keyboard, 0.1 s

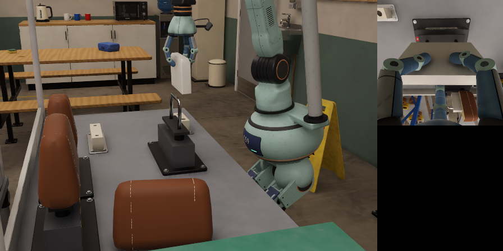R -19 227 1358, 0 100 0, -26 0 -96, 40, tips 0 -27 146, 23 13 146, -26 15 147. Base. Camera 566, 0 31 95, 100 -1 0

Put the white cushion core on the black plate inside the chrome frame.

> a4 f4 s1 x15
